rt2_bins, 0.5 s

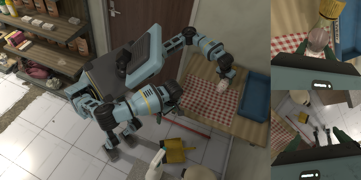R 471 29 229, 0 0 -100, 0 -100 0, 110. L 480 597 103, 18 31 -93, 98 -2 18, 55. Base. Camera 819 -479 1137, -49 41 -77, 64 77 0

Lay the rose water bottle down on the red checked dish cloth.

0 128 128 128 128 128 128 0 131 83 114 61 136 154 151 128 128 128
